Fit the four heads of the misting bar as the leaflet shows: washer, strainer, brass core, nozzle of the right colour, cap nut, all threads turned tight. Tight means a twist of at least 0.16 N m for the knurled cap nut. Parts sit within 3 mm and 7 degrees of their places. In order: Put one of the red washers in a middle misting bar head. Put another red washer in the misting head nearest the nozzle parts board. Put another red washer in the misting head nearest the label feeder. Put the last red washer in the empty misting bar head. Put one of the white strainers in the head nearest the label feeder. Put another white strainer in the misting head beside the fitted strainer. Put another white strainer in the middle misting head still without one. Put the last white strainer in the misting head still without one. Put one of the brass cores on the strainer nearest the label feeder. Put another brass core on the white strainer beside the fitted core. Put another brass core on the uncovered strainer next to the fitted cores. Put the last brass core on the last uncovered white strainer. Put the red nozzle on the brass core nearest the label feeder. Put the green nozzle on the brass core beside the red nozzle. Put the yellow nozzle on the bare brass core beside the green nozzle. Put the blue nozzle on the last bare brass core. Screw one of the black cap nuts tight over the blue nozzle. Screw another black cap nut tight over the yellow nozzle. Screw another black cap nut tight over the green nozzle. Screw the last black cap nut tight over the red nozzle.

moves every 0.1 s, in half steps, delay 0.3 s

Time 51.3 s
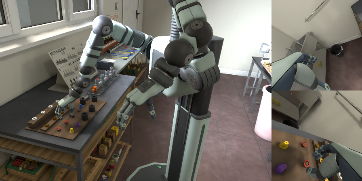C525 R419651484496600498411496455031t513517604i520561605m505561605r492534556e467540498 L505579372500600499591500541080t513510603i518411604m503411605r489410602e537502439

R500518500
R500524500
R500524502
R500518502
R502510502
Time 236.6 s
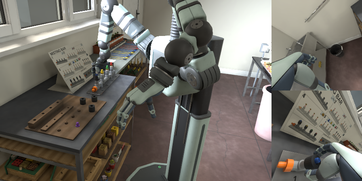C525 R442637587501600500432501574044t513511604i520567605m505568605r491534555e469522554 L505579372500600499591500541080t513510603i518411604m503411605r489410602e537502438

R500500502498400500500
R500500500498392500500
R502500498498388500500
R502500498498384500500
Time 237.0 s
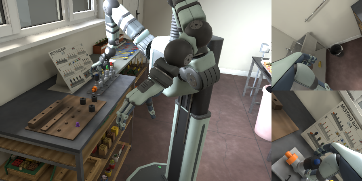C525 R441636587501600501402500519044t513511604i520567605m505568605r491534555e471525565 L505579372500600499591500541080t513510603i518411604m503411605r489410602e537502438

R504500498500386500500
R504500498500388500500e492546529
R504498500498388498500
R506498500498388498500
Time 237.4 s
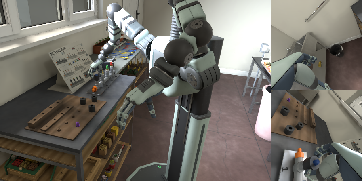C525 R441636587500600500421500438044t513511604i520567605m505568605r491534555e473533577 L505579372500600499591500541080t513510603i518411604m503411605r489410602e537502438

R506500500500388500500e480546504
R504498500500388500500
R502496500500388500500e465528469
R502496500500388500500e455514441
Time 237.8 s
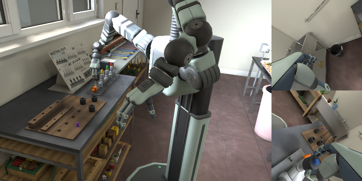C525 R441636587500600500497500400044t513511604i520567605m505568605r491534555e470544582 L505579373500600499591500541080t513510603i518411604m503411605r489410602e537502438

R504496498500388498500e445506408
R504496498500396498500
R502496498500418500500e453516387
R502498498500444500500
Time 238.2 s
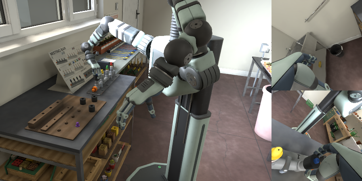C525 R441636587499600500574501432044t513511604i520567605m505568605r491534555e463550575 L505579372500600499591500541080t513510603i518411604m503411605r489410602e537502438

R504498500500474500500
R504498502
hold
hold
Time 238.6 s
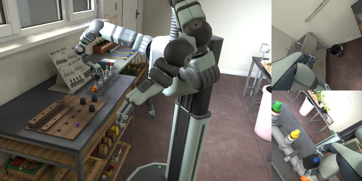C525 R441636587500600500599500490044t513511604i520567605m505568605r491534555e452553552 L505579372500600499591500541080t513510603i518411604m503411605r489410602e537502438

Rt500503500i500497500m500497500
R502498498500504500500t500507500i500494500m500493500
R502498498500508500500t500510500i500491500m500491500
R504498500500514502500t500504500i500496500m500495500
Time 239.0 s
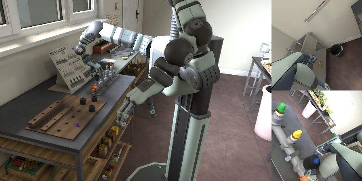C525 R441637587500600500600500492044t513511604i520567605m505568605r491534555e452553550 L505579373500600499591500541080t513510603i518411604m503411605r489410602e537502439

R504498500500526502500t500503499m500499499
R502500500500538500500t501507498i500497499m500498498r500500498
R502500500500558500500t502513497i499495499m500496498
R504500500500576500500t502511498r500500497
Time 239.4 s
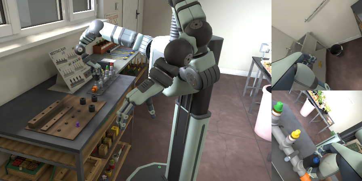C525 R441636587500600500599500486031t512518605i520562605m505561605r491534555e453552553 L505579372500600499591500541080t513510603i518411604m503411605r489410602e537502438

R504500500500592502500t502512498i499493499m500494499
R504500498502604502500r500500498
R504500496500608500500i499492499m500494499r500500498
R504500496500608500500t503513497i499493499r500500498e558466548
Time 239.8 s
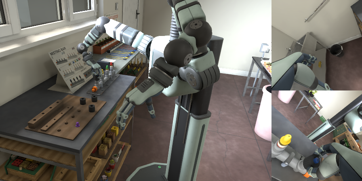C525 R441636587500600500584500446029t512520604i520561605m505561604r491534553e461549570 L505579373500600499591500541080t513510603i518411604m503411605r489410602e537502438

R504500496500610500500
R504500496502610500500i499495499m500497500r500501498
R504500498502608500500e515462489
R504500498502608502500e496466470
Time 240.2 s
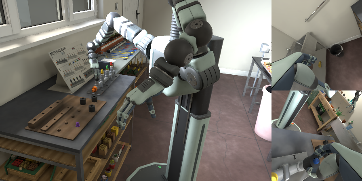C525 R441636587500600500519500402028t512518604i520559605m505559604r491534550e473543584 L505579373500600499591500541080t513510603i518411604m503411605r489410602e537502438

R502500496502612502500t504516496i499497499m500497499r500501498e489466463
R502500498500612502500
R502498498500610500500t505515497e480468449
R502498498502608500500
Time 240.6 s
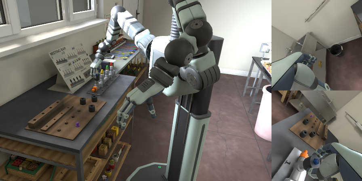C525 R441636587500600500440500420028t511517604i520558605m505559605r491535549e478534583 L505579373500600499591500541080t513510603i518411604m503411605r489410602e537503438

R502500496504598500500
R502498496502588502500
R500498496502582502500t506514497i499495499r500501500
R500500496502578500500e467492408
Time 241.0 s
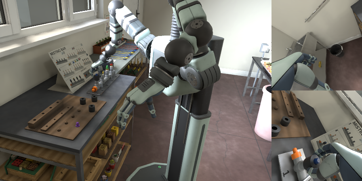C525 R442637587501600499400501492028t511518604i520559605m505559605r491535547e475526573 L505579373500600499591500541080t513510603i518411604m503411605r489410602e537502438

R500500496502576500500e483494437
R500500496502580500500e489498457
R500498496500586500500
R498498498502590500500
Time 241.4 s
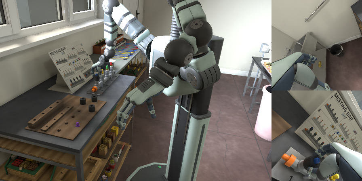C525 R442637587500600500416501554028t511519604i519560605m505560605r491536547e469523557 L505579372500600499591500541080t513510603i518411604m503411605r489410602e537502438

R498500498504598500500
R498500498502608500500
R498500498502610500500
R498500500502608500500
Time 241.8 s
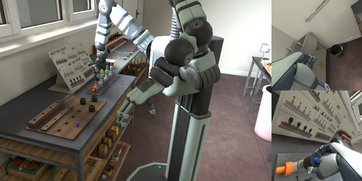C525 R442637587500600499465501594028t513519604i519561605m505560605r491536547e466524546 L505579372500600499591500541080t513510603i518411604m503411605r489410602e537502439

R498500500502608500500e481538544
R498500500500610500500
R500500502500610500500
R500500502500610500500
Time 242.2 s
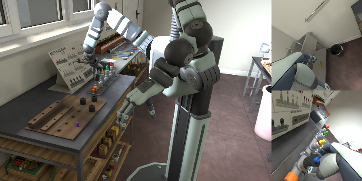C525 R442637587499600500545500589028t513520604i519561605m505560605r491536547e461530544 L505579372500600499591500541080t513510603i518411604m503411605r489410602e537502439

R500500502500610500500
R502500502500604500500t502512498i499492499m500494499
R502500502500586500500
R504500500500566500500
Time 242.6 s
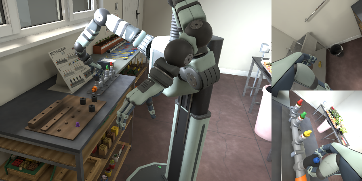C525 R441637587499600500597501525028t513520604i520561605m505560605r491536547e459539558 L505579372500600499591500541080t513510603i518411604m503411605r489410602e537502438

R502500500500536500500
hold
hold
R502500500500496500500t502509498i500495499m500497499
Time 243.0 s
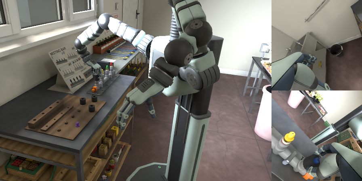C525 R441637587500600500592500460028t513519604i519560605m505560605r491536547e463546573 L505579373500600499591500541080t513510603i518411604m503411605r489410602e537502438

R504500500500494500500t500503500i500499500m500499500
Rt499500500i500501500m500501500
R502500500500498500500t500499500
Ri500501500m500501500
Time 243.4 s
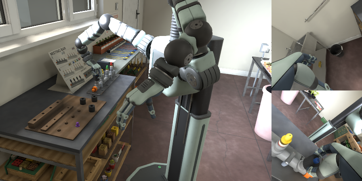C525 R441637587500600500590500456028t513519605i520561605m505560605r491536547e463546573 L505579372500600499591500541080t513510603i518411604m503411605r489410602e537502438

R504500500500498500500t500499500i500501500m500501500
R504500500500494500500t500497500i500504500m500504500
R502498500500486500500t500493500i500506500m500507500r500499503
R502496500500464500500r500498505
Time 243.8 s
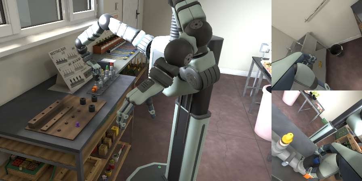C525 R441637587500600500591500458032t513517605i520562605m505561605r491536547e463546573 L505579372500600499591500541080t513510603i518411604m503411605r489410602e537502438

R502496498500438500500t500496500i500502500r500498506
R502498498500414500500m501501500r500499505
R502498498500396500500
R502496498498388500500r500500502
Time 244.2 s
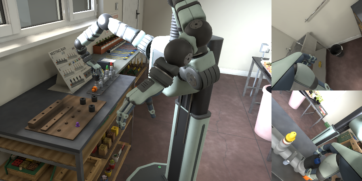C525 R441637587500600500596500471043t513512605i520567605m505567605r491535549e461545569 L505579373500600499591500541080t513510603i518411604m503411605r489410602e537502438

R504496500498388500500
R504498500500388500500e511456439
R502498500500388502500
R500498498498388502500
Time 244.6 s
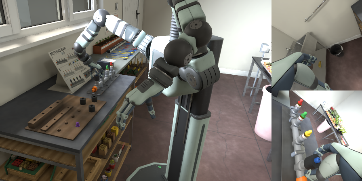C525 R441637587500600500589500545045t513510605i520567605m506568605r491534554e459537554 L505579372500600499591500541080t513510603i518411604m503411605r489410602e537502438

R500498498498388500500
R502498500500388500500
R502498500500390502500
R502500500498400502500e521482540
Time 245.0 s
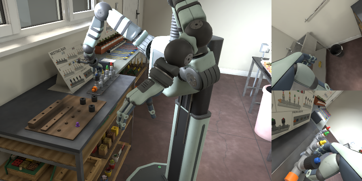C525 R442637587500600500524500597045t513510605i520567605m506568605r491534555e462528544 L505579372500600499591500541080t513510603i518411604m503411605r489410602e537502439

R500500502500412502500e510494527
R500498502500418502500e502504526
R500496500500420500500e499514538
R500496502500418500500e511516567
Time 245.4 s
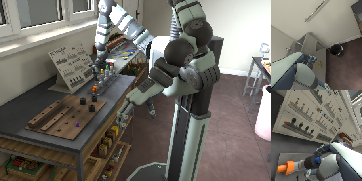C525 R442637587501600500445501584045t513510605i520567605m506568605r491534555e467523549 L505579372500600499591500541080t513510603i518411604m503411605r489410602e537502438

R500498502498414500500
R500500502498402500500
R500500502498392500500
R502500500498388500500
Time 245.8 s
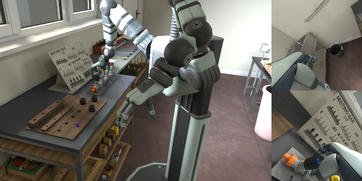C525 R442637587501600501407501536045t513510605i520567605m506568605r491534555e468525558 L505579372500600499591500541080t513510603i518411604m503411605r489410602e537502438

R502500498498386500500
R502500498498386500500
R504498500498386500500
R506498502500386500500
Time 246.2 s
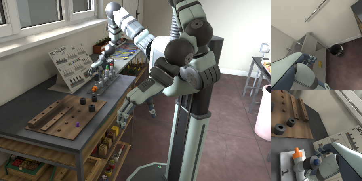C525 R441637587500600500409500459045t513510605i520567605m506568605r491534555e472531574 L505579373500600499591500541080t513510603i518411604m503411605r489410602e537502438

R506500500500386500500e491546519
R504500498500388498500
R502496500500388498500e480538496
R502498502500388498500e472526476
